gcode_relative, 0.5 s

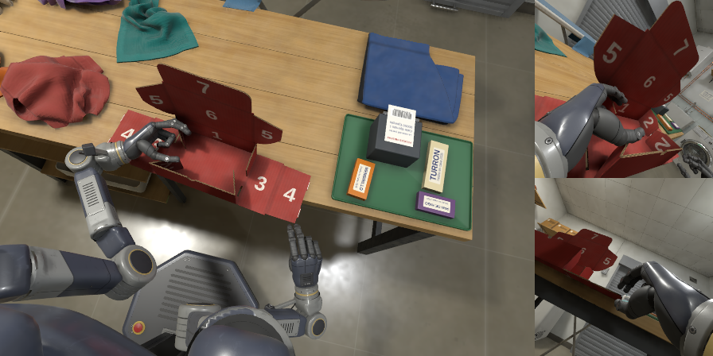R 321 -273 781, 91 36 -20, 19 7 98, 20, tips 15 30 124, 23 65 126, 6 65 126, -10 40 66, -21 39 59. L 456 60 853, -2 -99 -15, -99 5 -16, 62, tips 31 -9 124, 24 -85 125, 9 -88 125, -10 -41 64, -21 -40 58. Base. Camera 165 -201 1610, 33 3 -95, 23 -97 5

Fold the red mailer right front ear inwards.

T1 G91 G1 X22.5 Y9.7 Z-0.3 A0.5 B-1.3 C-0.4 S21.7
T2 G91 G1 X0.0 Y0.0 Z0.0 A0.0 B0.0 C0.0 S61.0
